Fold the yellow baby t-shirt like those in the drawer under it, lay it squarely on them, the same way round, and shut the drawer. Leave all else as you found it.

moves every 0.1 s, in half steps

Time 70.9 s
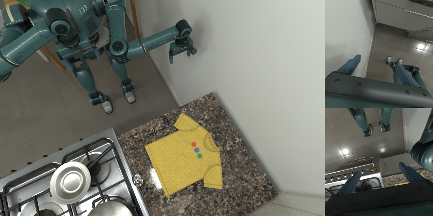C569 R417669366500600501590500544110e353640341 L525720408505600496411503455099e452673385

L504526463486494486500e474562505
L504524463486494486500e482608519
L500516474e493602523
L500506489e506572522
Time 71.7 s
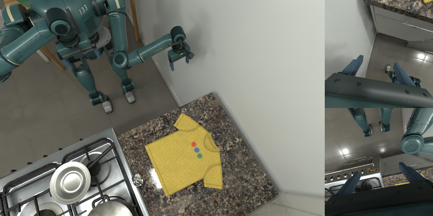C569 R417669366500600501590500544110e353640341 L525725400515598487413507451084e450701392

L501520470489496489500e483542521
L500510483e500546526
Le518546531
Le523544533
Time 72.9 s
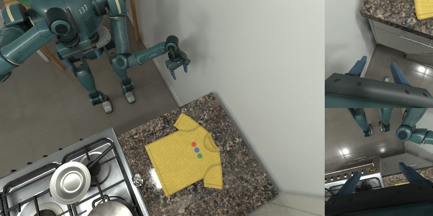C569 R417669366500600501590500544110e353640340 L526733389529593476418512444067e446721406

L502528458484494485500e464524520
L503526460484494485494e470524527
L501522464486494486500e473522526
L501520466487496489495e478520523
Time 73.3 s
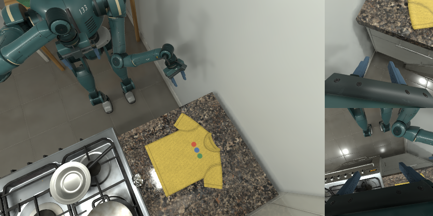C569 R417668366500600501590500544110e353640341 L527738380540586468422514439054e439726411

L501518470491496490500e485518522
L502512479492496493500e491514518
L500506489
hold
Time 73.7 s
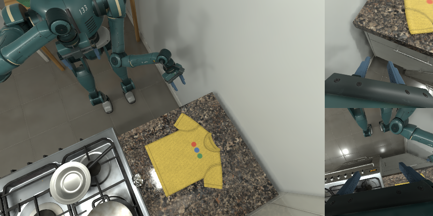C569 R417669366500600501590500544110e353640341 L527741376545582465424514436049e437729414

hold
hold
L502500501501500498500
L507500505506502496500
L516502513513504488500
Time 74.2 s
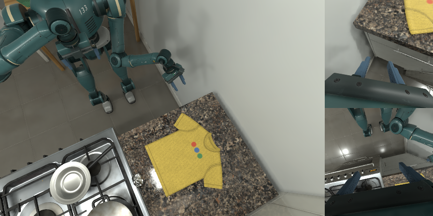C569 R417669366500600501590500544110e353640341 L527741376546582466424517437049e437729414

L528502522523508481500
L539500531534512473500
L551492540544514464500e520516525
L558484549554514455500e519518529
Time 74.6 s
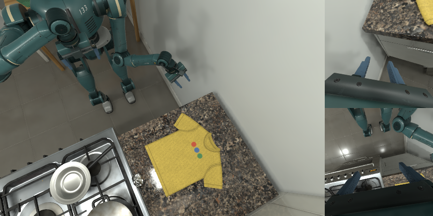C569 R417669366500600501590500544110e353640341 L535741382559578481425545450049e441732419

L562468555563516450500e518522535
L564448562570516444500e519524540
L559424562576516440500e515522543
L549400560580516433500e511522548
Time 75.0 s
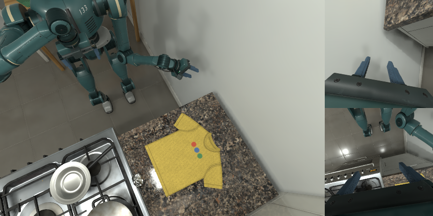C569 R417669366500600501590500544110e353640341 L548730395585552506448585493049e445737427

L535374548591518428500e510522551
L516360515609524425500e517524560
L493368463630530422500e528522571
L469410417642532425500e527520578
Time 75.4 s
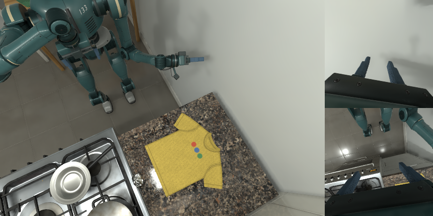C569 R417669366500600501590500544110e353640341 L552703398600494506500574567049e448741439

L453470391638532434500e514516572
L442526386628532443500e498512564
L435566392619532448500e488510558
L425594401612532450500e485508554
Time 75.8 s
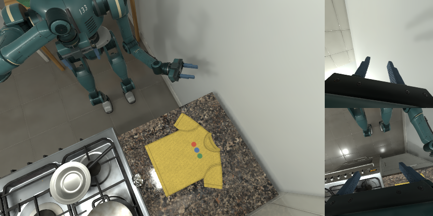C569 R417669366500600501590500544110e353640341 L541705375586467461534482592049e448744452

L419616412605536451500e486506552
L414630429598538453500e486502551
L411636447589540454500e488502547
L411638465579540458500e487500542
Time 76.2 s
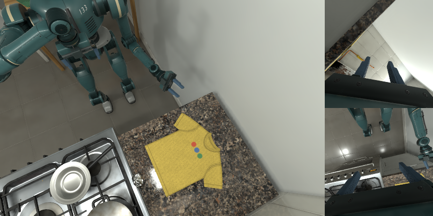C569 R417669366500600501590500544110e353640341 L523731359561485422534416543049e445745463

L415632481570538463500e488500536
L422622495560536468500e489498532
L433608506550534472500e492498527
L444586510539528479500e494498521
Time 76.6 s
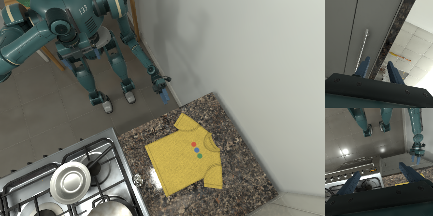C569 R417669366500600501590500544110e353640341 L506757358537512408516402494049e443745470

L458566513529522486500e495498517
L472546510521516491500e496498511
L485524505510508496500
hold
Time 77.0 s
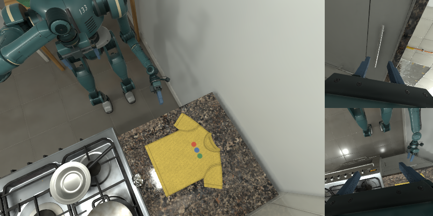C569 R417669366500600501590500544110e353640341 L500767360527524407507403477049e442744472

hold
L502500501500500500500
hold
L501500498
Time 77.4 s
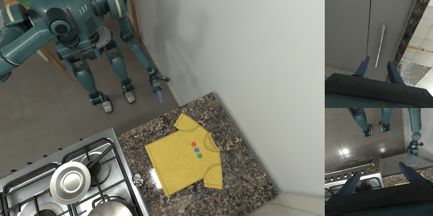C569 R417669366500600501590500544110e353640341 L500767360527524407507403477049e442744472

L501500492
L504502484500500500503
L508506475
L511508466500500500492
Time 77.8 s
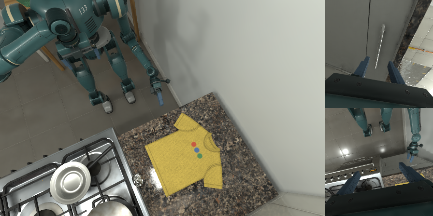C569 R417669366500600501590500544110e353640341 L500768357527524407507403477052e444745469

L514510458
L514512454500500500490
L515512450
L516512448500500500497
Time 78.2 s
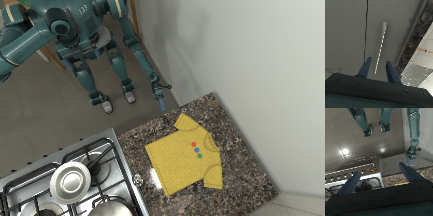C569 R417669366500600501590500544110e353640341 L504770347527524407507403477041e449745461

L515512450
L514512454
L512512459
L511510468
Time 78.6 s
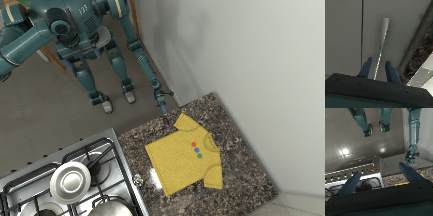C569 R417669366500600501590500544110e353640341 L507773337527524407507403477038e456743452

L507506477
L505502487500500500503
L502502494
L501502498500500500497
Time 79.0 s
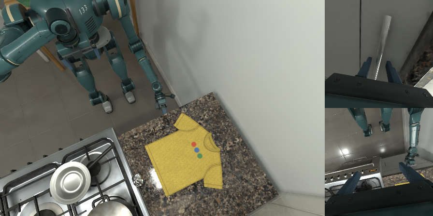C569 R417669366500600501590500544110e353640341 L508773334527524407507403477041e458742449

hold
L500500500500500500462
hold
hold
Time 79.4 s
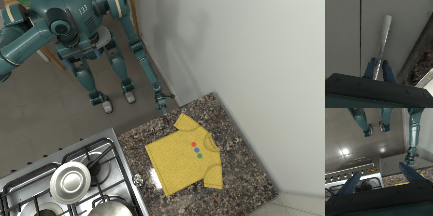C569 R417669366500600501590500544110e353640341 L508774334527524407507403477018e458742449

hold
hold
hold
hold
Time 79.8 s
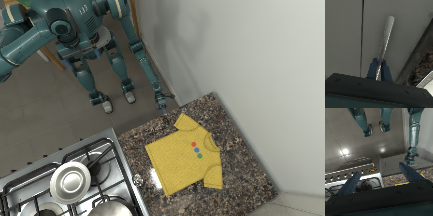C569 R417669366500600501590500544110e353640341 L508774334527524407509403477012e458742449

hold
L500494500
L497494501
L495494507
L493494512501502498500
L490494520
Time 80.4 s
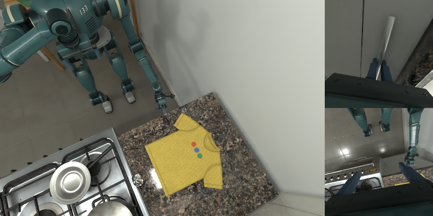C569 R418669366499600501590500544110e353640340 L508774334527524407509403477012e458742450

L486494529
L481494538498500495500
L479496541495500496500
L479496541
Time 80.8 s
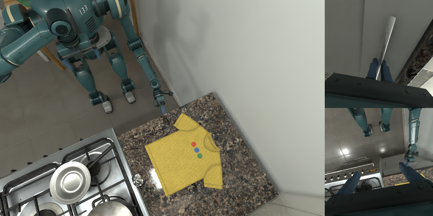C569 R417669366499600501590500544110e353640341 L505774340527523407510403479012e455744456

L481496542
L480498544
L480498546501502498500
L479498548
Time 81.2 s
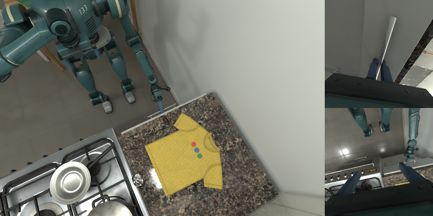C569 R417669366500600501590500544110e353640341 L501774348527522406510403480012e451744465

L478500549
L477500551500500500500
L479500554
L479502554
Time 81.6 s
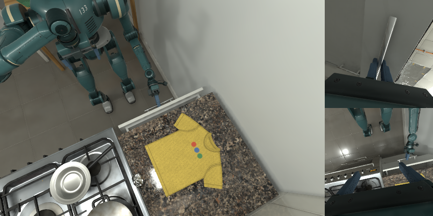C569 R417669366500600501590500544110e353640340 L495774358527522406510403480012e447744475

L479502552
L481502553
L481504553
L481504553
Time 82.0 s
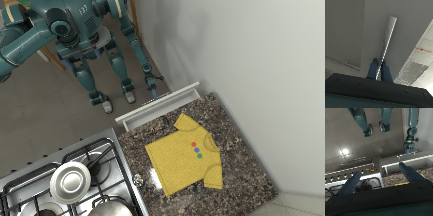C569 R417669366500600501590500544110e353640340 L490774368527522406510403480012e442742484

L481504553
L484506552
L485506548
L486506546503498499500
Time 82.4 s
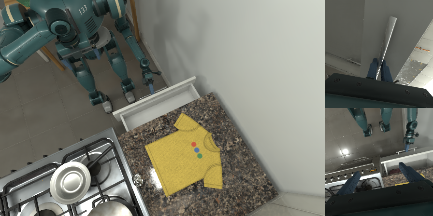C569 R417669366500600501590500544110e353640340 L486774378527522406510402480012e432739490

L487508544503496499500
L488508541
L492508538
L493508534503494499500
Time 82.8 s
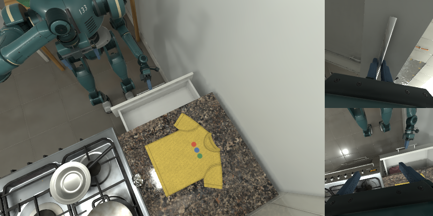C569 R417669366500600501590500544110e353640341 L482774385527521406510402481012e425737493

L495508528
L497508525
L499508519504496501500
L500508515
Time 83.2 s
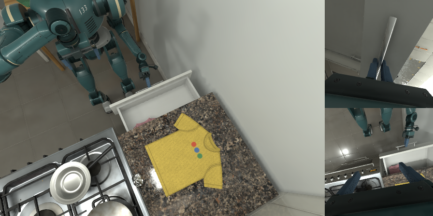C569 R417669366500600501590500544110e353640341 L480774388528521406510402481012e421735494

hold
hold
hold
L503508510
L501508513
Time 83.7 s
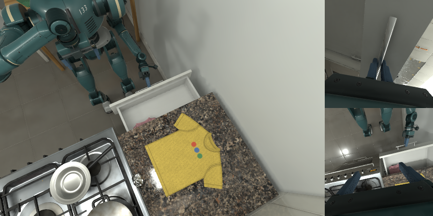C569 R417669366500600501590500544110e353640341 L480774389528521406510402481012e421735495

L500508517
L499508519e494492510
L497508518502496501500e495492513
L497508518
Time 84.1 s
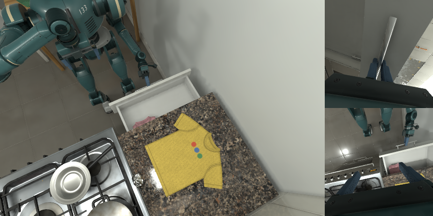C569 R417669366500600501590500544110e353640341 L479774391528521406510402481012e420734496

L497508518
L497508518
L497508518e492492510
L497508518
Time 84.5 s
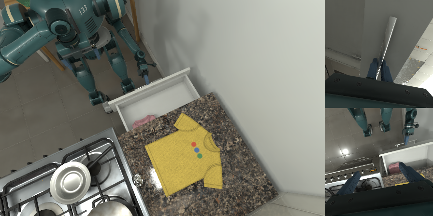C569 R417669366500600501590500544110e353640341 L478774393528521406510402481012e419733498

L497508518
L497508518
L496508520e494492510
L496508520
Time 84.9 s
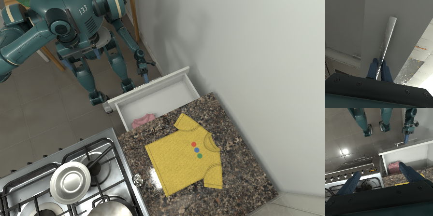C569 R417669366500600501590500544110e353640341 L477774396528521406510402481012e417731499

L497508518
L497508518
L497508518
L497508518e496492511
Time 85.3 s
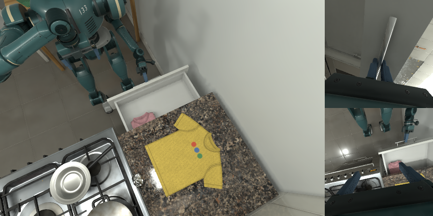C569 R417669366500600501590500544110e353640341 L475774398528521406510402481012e416730500

L497508518
L497508518
L497508518
L497508518
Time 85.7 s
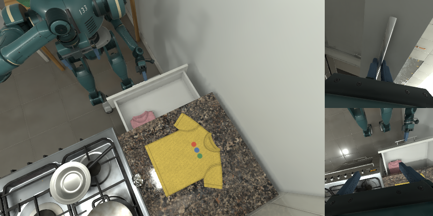C569 R417669366500600501590500544110e353640341 L474774400528521406510402481012e415729502

L495508517e497490512
L495508517
L495508517
L494508519
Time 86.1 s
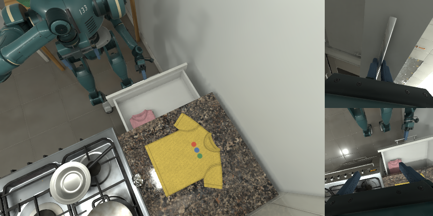C569 R417669366500600501590500544110e353640341 L473774402529521407510402481012e414727503

L494508519
L495508517
L495508517e499490513
L495508517
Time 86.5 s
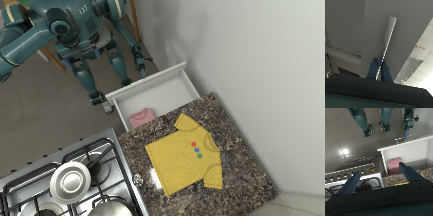C569 R417669366500600501590500544110e353640341 L472774405529521407510402481012e413726505

L495508517
L495508517
L495508517
L495508517
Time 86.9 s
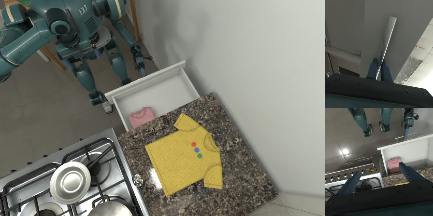C569 R417669366500600501590500544110e353640341 L471774406529521407510402481012e411724506

L494508519e499488513
L494508519
L495508517
L495508517
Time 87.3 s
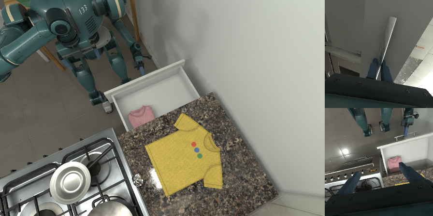C569 R417669366500600501590500544110e353640340 L470774409529521407510402481012e411723507

L495508517
L494508519e497490512
L493506519
L493506517
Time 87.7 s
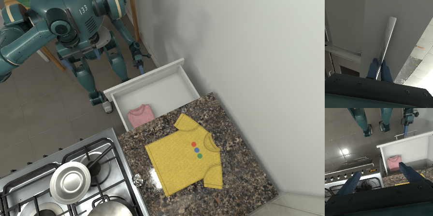C569 R417669366500600501590500544110e353640340 L469774411529521407510402481012e410721509

L497506514
L498506510
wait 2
L503506499
L510508487
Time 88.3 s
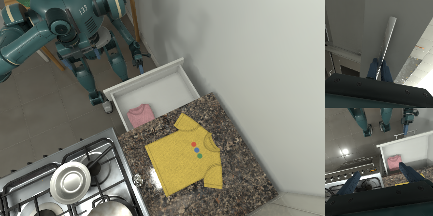C569 R417669366500600501590500544110e353640341 L468774412529521407510402481012e409721509

L515508474
L520508465
L522508461
L523508459
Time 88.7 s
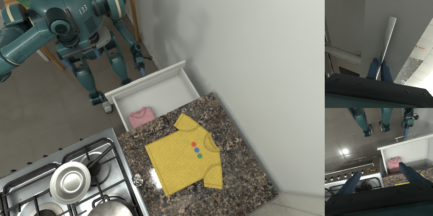C569 R417669366500600501590500544110e353640341 L472774406529521407510402481012e414725507

L523508458
L523508458
L524508456
L525508454
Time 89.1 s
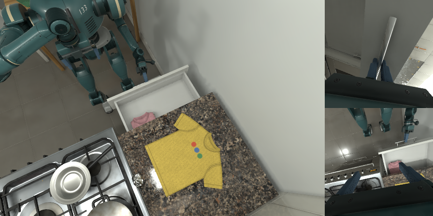C569 R417669367500600501590500544110e353640341 L476774397529522407510402481012e422730504

L526508452
L526508452
L526510452
L526510452
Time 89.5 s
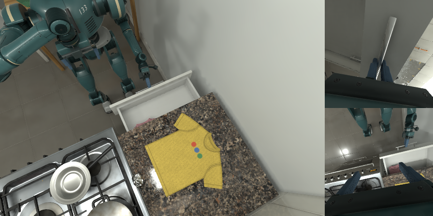C569 R417668367500600500590500544110e353640341 L481774387529522407510402480012e432735499

L526510450
L526510450
L527510448
L527510448
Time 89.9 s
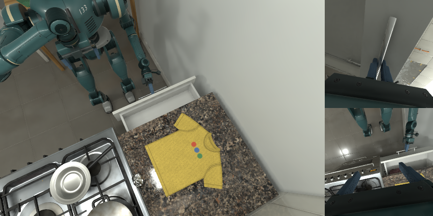C569 R417668367500600500590500544110e353640341 L487774376529522407510402480012e442739493

L526510450
L526510450
L524512451
L524512451501500503500
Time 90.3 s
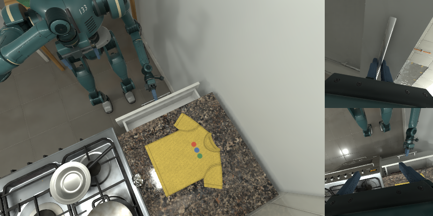C569 R417668367500600500590500544110e353640341 L492774366529521407510402481012e451741485

L523512453
L523512453
L523512453
L522512455
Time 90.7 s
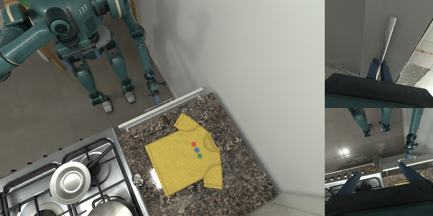C569 R417668367500600500590500544110e353640341 L497774356529521407510402481012e458742476

L521512459
L520514461
L520514461
L517514462
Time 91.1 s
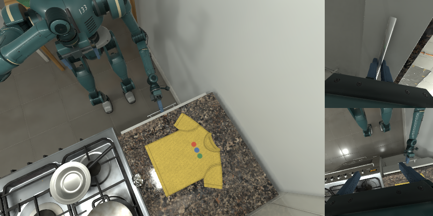C569 R417668367500600500590500544110e353640341 L501774347529521407510402481012e462742467

L516514465
L514514469
L514514471
L513514473
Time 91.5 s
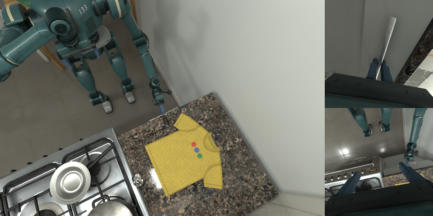C569 R417668367500600500590500544110e353640341 L505774341529521407510402481012e464742460

L512514475502500501500
L511512478
L509512482
L508512486500500500500
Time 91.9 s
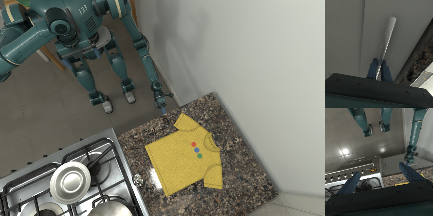C569 R417669366500600501590500544110e353640341 L507774336529521407510402481012e464741454

L503512493
L500512500
L499512504
hold
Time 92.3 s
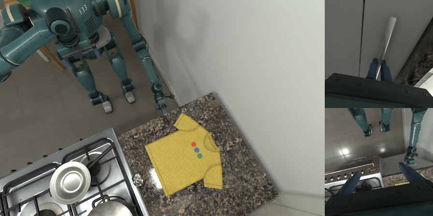C569 R417669366500600501590500544110e353640341 L508774334529520406509402482012e463741451

L499512504
hold
hold
L500500500500500500500
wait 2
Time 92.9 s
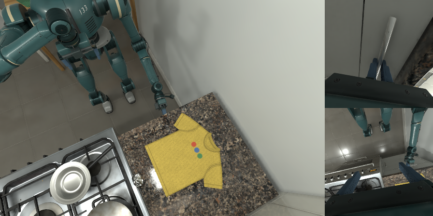C569 R417669366500600501590500544110e353640341 L508774334529520406509402482012e463741451

hold
L500500500500500500521
hold
hold
hold
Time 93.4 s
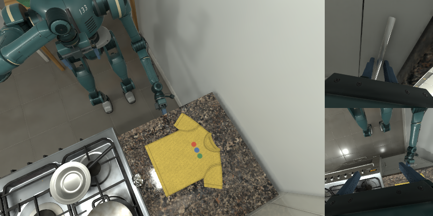C569 R417668366500600501590500544110e353640341 L508774334529520406509402482031e462741451

hold
L500502500
L498502506
L495504517501498503500
